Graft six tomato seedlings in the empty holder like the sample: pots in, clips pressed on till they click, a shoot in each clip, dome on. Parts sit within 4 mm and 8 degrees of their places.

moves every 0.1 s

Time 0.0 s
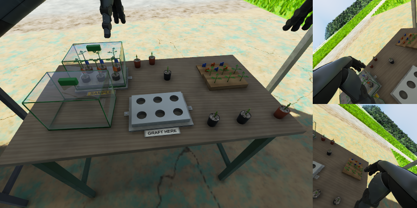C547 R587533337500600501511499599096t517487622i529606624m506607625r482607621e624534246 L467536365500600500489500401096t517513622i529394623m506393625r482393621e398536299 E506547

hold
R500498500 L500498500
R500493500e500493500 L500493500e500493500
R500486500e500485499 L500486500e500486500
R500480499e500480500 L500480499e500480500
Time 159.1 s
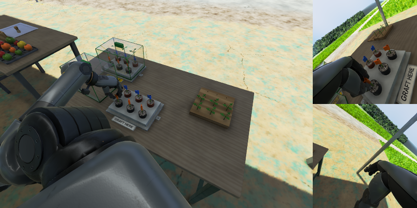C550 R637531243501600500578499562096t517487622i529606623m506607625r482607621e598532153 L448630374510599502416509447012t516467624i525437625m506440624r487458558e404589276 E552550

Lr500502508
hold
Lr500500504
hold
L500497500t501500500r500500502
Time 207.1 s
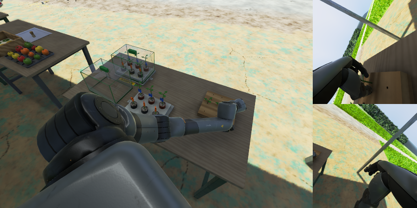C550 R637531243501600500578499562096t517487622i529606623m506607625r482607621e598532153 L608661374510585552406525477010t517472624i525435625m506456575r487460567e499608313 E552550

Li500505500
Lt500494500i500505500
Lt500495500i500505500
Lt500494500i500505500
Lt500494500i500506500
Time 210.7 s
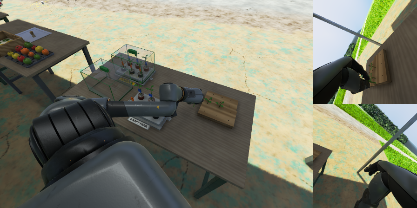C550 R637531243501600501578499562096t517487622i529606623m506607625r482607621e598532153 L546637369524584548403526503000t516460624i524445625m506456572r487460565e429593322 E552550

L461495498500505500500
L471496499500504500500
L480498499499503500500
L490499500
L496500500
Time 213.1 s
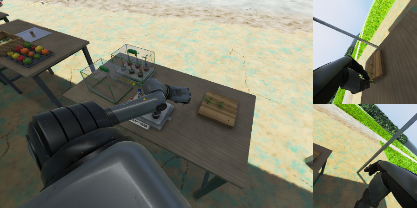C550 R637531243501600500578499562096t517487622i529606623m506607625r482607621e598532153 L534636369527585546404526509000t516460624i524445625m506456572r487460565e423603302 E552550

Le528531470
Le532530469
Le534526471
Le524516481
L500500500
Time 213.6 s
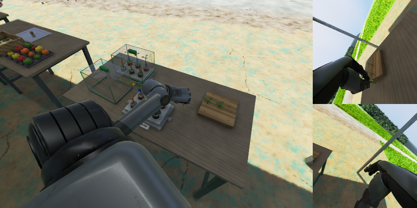C550 R637531243501600500578499562096t517487622i529606623m506607625r482607621e598532153 L534636369527585546404526509000t516460624i524445625m506456572r487460565e438617288 E552550

hold
hold
L492499500501501500500
L483498499501502500500
L474496498500503500500
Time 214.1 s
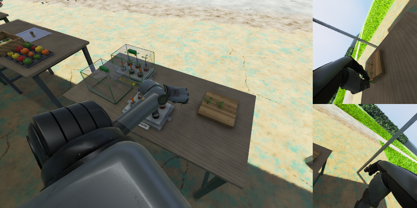C550 R637531243501600500578499562096t517487622i529606623m506607625r482607621e598532153 L530636369527584546404526510000t516460624i524445625m506456572r487460565e435616287 E552550

L466495497499504500500
L456495497499506500500e468482491
L449495497500507500500
L450496496500507500500
L455498496500507500500
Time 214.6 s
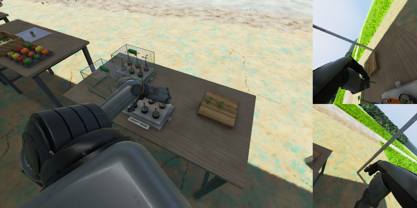C550 R637531243501600500578499562096t517487622i529606623m506607625r482607621e598532153 L507633367532584543405526520000t516460624i524445625m506456572r487460565e419606282 E552550

L467503498
L480507499
hold
L498502500
R500500499 L500501500500501501500
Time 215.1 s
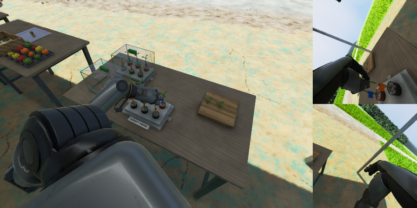C550 R637531243501600500578499562096t517487622i529606623m506607625r482607621e598532153 L498635366534584542406526523000t516460624i524445625m506456572r487460565e415603278 E552550

R500500500
L500500500500500500500
hold
L500501500500500502500
L500503500500500504500
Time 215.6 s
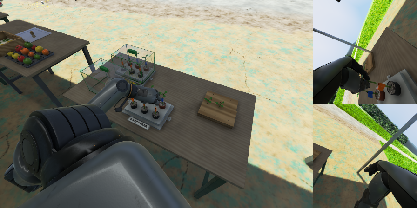C550 R637531243501600500578499562096t517487622i529606623m506607625r482607621e598532153 L498635366533585541406524524000t516460624i524445625m506456572r487460565e415602279 E552550

L500503500500500505500
L501503500499500505500
L502504500
L503504502500500501500
L503504502
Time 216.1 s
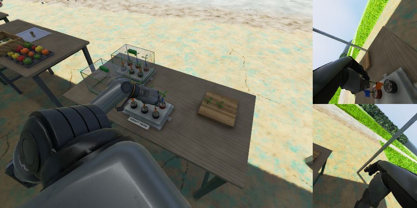C550 R637531243501600500578499562096t517487622i529606623m506607625r482607621e598532153 L498637366527587541405519524000t516460624i524445625m506456572r487460565e415602281 E552550

L503505502
L502506501
L500505500
L499505499
L499505499
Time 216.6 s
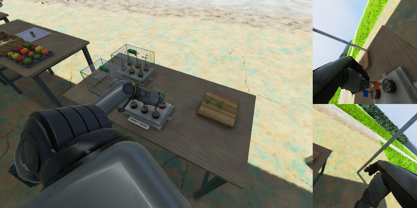C550 R637531243501600500578499562096t517487622i529606623m506607625r482607621e598532153 L499640367527587541405518524000t516460624i524445625m506456572r487460565e415603282 E552550

hold
hold
hold
Lt501499500i500501500
Lt500499500i500501500
Lt500501500i500499500
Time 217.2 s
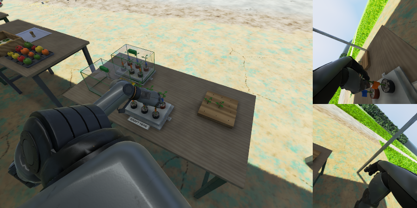C550 R637531243501600500578499562096t517487622i529606623m506607625r482607621e598532153 L499641367527587541405518524000t517460624i524444625m506456572r487460565e416603281 E552550

Lt500502500i500498500
Lt500503500i500497500
Lt500504500i500497500
Lt500510500i501492500m500500501r500500501
Lt500512500i501490500m500500502
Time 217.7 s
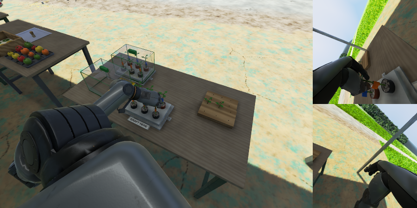C550 R637531243501600500578499562096t517487622i529606623m506607625r482607621e598532153 L499641367527587541405518524000t516465624i525440625m506456572r487460565e416603281 E552550

Li501493500r500500502
Lm500500502
hold
hold
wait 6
L498496498
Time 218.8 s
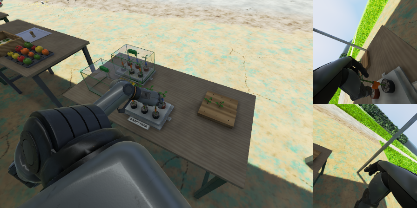C550 R637531243501600500578499562096t517487622i529606623m506607625r482607621e598532153 L499641367527587541405518524013t516475624i525433625m506456575r487460567e416603281 E552550

L496488495
L494482491
L493478489
L501477492
L515477498500499500500
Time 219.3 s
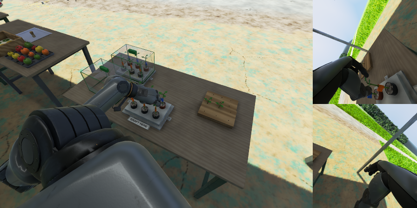C550 R637531243501600501578499562096t517487622i529606623m506607625r482607621e598532153 L497631363527587541405518524013t516475624i525433625m506456575r487460567e413600279 E552550

L531484504500495499500e512511515
L545495507500491499500e522520517
R501500500 L553503508501490499500e531525518
L555507507501491499500e537526517
L554509507501491498500e542526513
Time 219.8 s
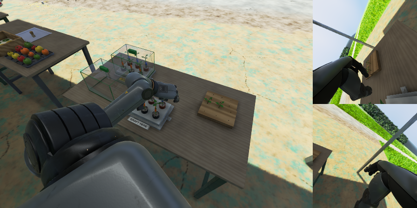C550 R637531242501600500578499562096t517487622i529606623m506607625r482607621e598532153 L520629366522587545403520511013t516475624i525433625m506456575r487460567e425609288 E552550

R499500500 L554510507501491498500e546525510
L554511507501491499500e550523508
L554511507501492499500e552519506
L555511507501492499500
L555511506501492499500
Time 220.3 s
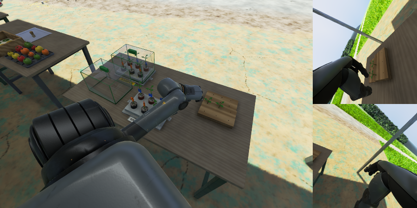C550 R637531243501600500578499562096t517487622i529606623m506607625r482607621e598532153 L548634370517586549403522495013t516475624i525433625m506456575r487460567e452620292 E552550

L555511505500492498500e549506506
L555511506500492498500e540500515
L554512507501491499500e538496518
L553514507501490499500e539493518
L550517506501491499500e535490520
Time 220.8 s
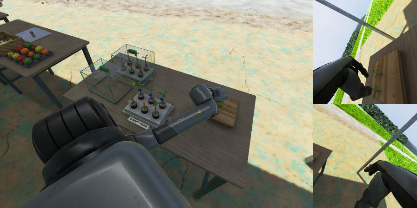C550 R637531243501600500578499562096t517487622i529606623m506607625r482607621e598532153 L577640374510585551405524479013t516475624i525433625m506456575r487460567e475620300 E552550

L545520505501493499500e530489520
L533521504501495499500e525491511
L518521502e515495504
L507516501500499499500e505498503
hold
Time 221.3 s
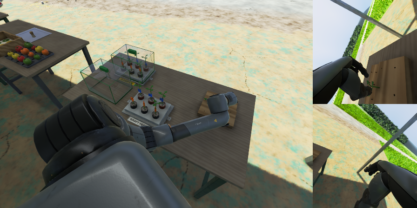C550 R637531243501600500578499562096t517487622i529606623m506607625r482607621e598532153 L592649376507585553407525472013t516475624i525433625m506456575r487460567e486616306 E552550

hold
hold
hold
L500505503
L500510507
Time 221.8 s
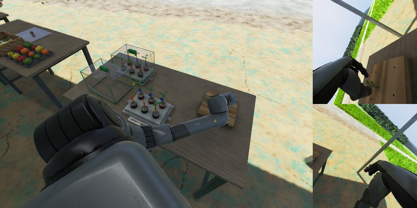C550 R637531243501600501578499562096t517487622i529606623m506607625r482607621e598532153 L592651376507585553408526472013t516475624i525433625m506456575r487460567e486616306 E552550

L500513509
L501514509
L501514508
L501513508
L501511507
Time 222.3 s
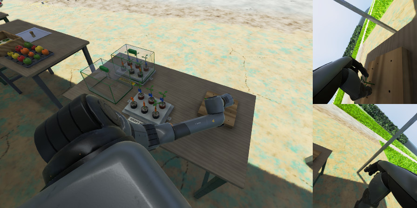C550 R637531243501600500578499562096t517487622i529606623m506607625r482607621e598532153 L592658381507585553408526472013t516475624i525433625m506456575r487460567e489615307 E552550

L500509506
L500506503
hold
hold
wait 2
Lt501495500i500503500
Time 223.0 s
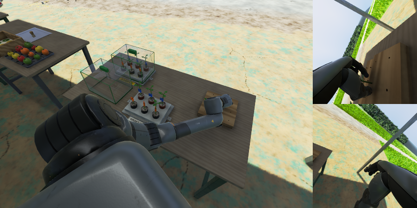C550 R637531243501600500578499562096t517487622i529606623m506607625r482607621e598532153 L593661382507585553408526472013t516475624i525433625m506456575r487460567e490614308 E552550

Lt501492500i500505500
hold
Lt500494500i500505500
Lt500495500i500505500
Lt500495500i500505500
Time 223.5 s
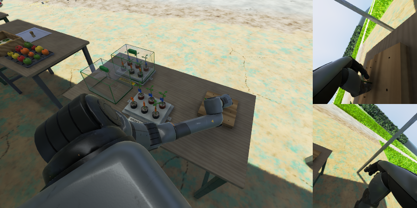C550 R637531243501600500578499562096t517487622i529606623m506607625r482607621e598532153 L593661382507585553408526472001t517466624i525440625m506456575r487460567e490614308 E552550

Lt500494500i500506500
Lt500494500i500506500
Lt500495500i500506500
Lt500497499i500503499
Lm500500499r500500499
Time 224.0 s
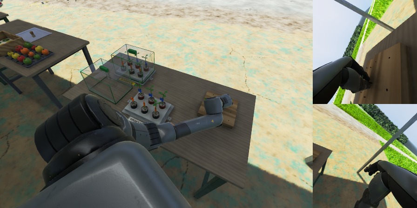C550 R637531243501600500578499562096t517487622i529606623m506607625r482607621e598532153 L593660382507585553408526472000t517461625i524446626m506456575r487460567e490614308 E552550

L500500501m500500498r500500498
hold
Lm500500498
hold
hold
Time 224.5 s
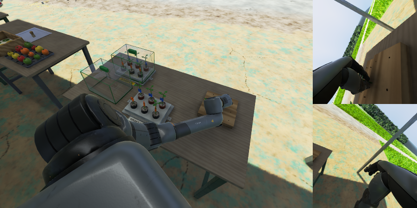C550 R637531243501600500578499562096t517487622i529606623m506607625r482607621e598532153 L593661383507585553408526472000t516461624i524445625m506456572r487460565e490614308 E552550

hold
hold
L501499500
hold
hold
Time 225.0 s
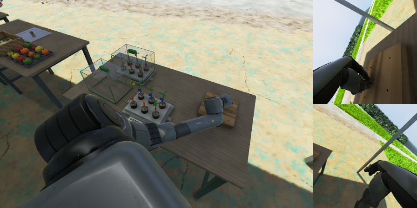C550 R637531243501600500578499562096t517487622i529606623m506607625r482607621e598532153 L593660383507585553408526472000t516461624i524446625m506456572r487460565e491614308 E552550

L500500500
hold
L500496500
L500490500
L500485500
L499483500
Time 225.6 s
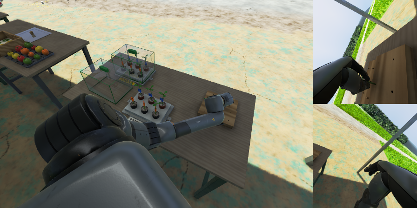C550 R637531243501600500578499562096t517487622i529606623m506607625r482607621e598532153 L593657383507585553408526472000t516461624i524445625m506456572r487460565e490614308 E552550

L498478500t502497499
L494473499500499500500
L484470498500497500500
L470471497500495500500t501498499
L460474497500493500500
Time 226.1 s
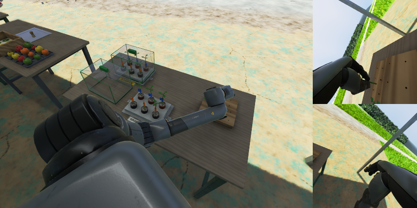C550 R637531243501600500578499562096t517487622i529606623m506607625r482607621e598532153 L586643382506585553409526468000t517461624i524445625m506456572r487460565e482616309 E552550

L454479497500492501500
L451483496500491501500
L450486496500491500500
L450488496500492500500
L450488497500492501500
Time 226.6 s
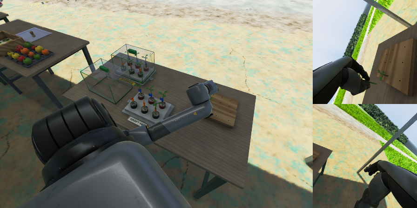C550 R637531243501600500578499562096t517487622i529606623m506607625r482607621e598532153 L560633380498585553415526455000t517461623i524445625m506456572r487460565e465620302 E552550

L450489497500492501500
L450489496500492501500
L450488496500492500500
L450488496500492500500
L450488496500492501500e470494483
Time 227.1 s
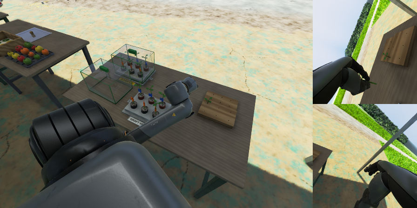C550 R637531243501600500578499562096t517487622i529606623m506607625r482607621e598532153 L533627377491585553422526444000t517461623i524445625m506456572r487460565e448620292 E552550

L450488496500492501500
L450488497500492500500
L450489496500492500500
L451489496500491501500
L450490496500491501500
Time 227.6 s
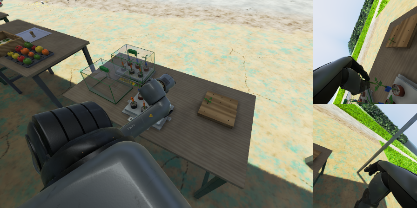C550 R637531243501600500578499562096t517487622i529606623m506607625r482607621e598532153 L506621375483585551431526433000t517461623i524445625m506456572r487460565e434616281 E552550

L451497496500491500500
L453508496500491500500
L461521497500492501500
L474531498500495501500
L486532499500497500500
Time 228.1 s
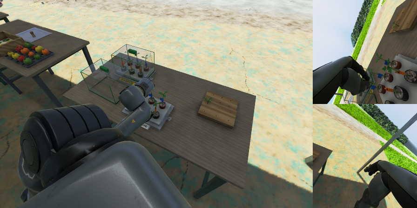C550 R637531243501600501578499562096t517487622i529606623m506607625r482607621e598532153 L484627374476585548441526424000t517461623i524445625m506456572r487460565e427611265 E552550

L495526500500498500500
L499516500
L501506500
L500501500
hold
